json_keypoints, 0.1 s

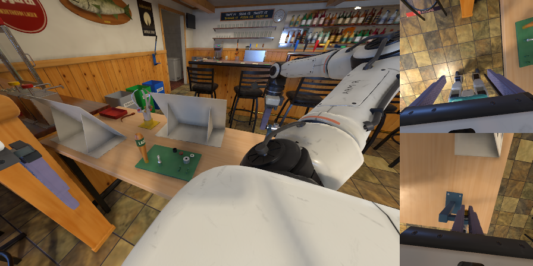R 50 -734 1041, 0 0 -100, 4 -100 0, 11. L 372 -32 1156, 0 0 -100, 0 -100 0, 128. Base. Head -66 34. Camera 106 -81 1393, 34 -75 -57, -91 -41 0
{"right": {"points": [50.3, -733.9, 1160.6, 49.8, -718.4, 1040.6, 51.1, -749.7, 1040.6]}, "left": {"points": [371.7, -31.9, 1275.8, 371.7, -105.9, 1155.8, 371.6, 42.1, 1155.7]}, "base": [0.0, 0.0, 0.000], "head": [-1.150, 0.601]}

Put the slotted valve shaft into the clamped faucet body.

{"right": {"points": [48.4, -734.6, 1160.5, 47.4, -709.7, 1040.5, 49.6, -760.0, 1040.6]}, "left": {"points": [371.5, -31.9, 1275.8, 371.6, -106.0, 1155.8, 371.4, 42.0, 1155.8]}, "base": [0.1, -0.1, 0.000], "head": [-1.149, 0.601]}
